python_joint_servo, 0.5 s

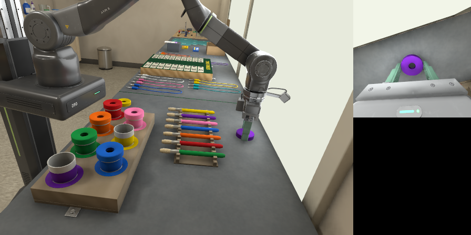R joints -10 72 47 0 61 9, 748 49 15, 0 0 -100, 0 -100 0, 58. Torso joints 458. Camera 693 -635 382, -23 86 -46, 95 30 7
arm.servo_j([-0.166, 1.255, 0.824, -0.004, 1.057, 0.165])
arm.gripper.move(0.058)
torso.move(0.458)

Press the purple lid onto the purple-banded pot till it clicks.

arm.servo_j([-0.149, 1.182, 0.896, -0.003, 1.056, 0.147])
arm.gripper.move(0.043)
